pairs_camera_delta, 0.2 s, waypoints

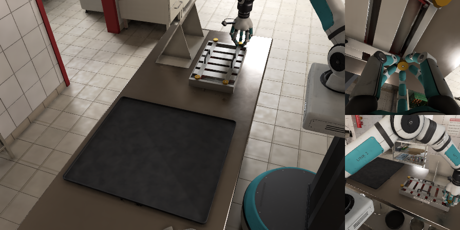R 369 -396 1651, 4 73 69, 76 -47 45, 33, tips 0 -24 146, 23 -8 147, 15 19 146, -14 19 147, -23 -8 147. Base. Camera 933, -4 -72 -69

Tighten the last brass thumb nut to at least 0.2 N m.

position x=-1 y=-17 z=-15 grip=+12 thumb thumb_x=+0 thumb_y=-8 thumb_z=+0 index index_x=+7 index_y=-2 index_z=+0 middle middle_x=+4 middle_y=+6 middle_z=+0 ring ring_x=-4 ring_y=+6 ring_z=-1 little little_x=-7 little_y=-3 little_z=+0 | base forward=+0 left=+0 turn_left=+0.0
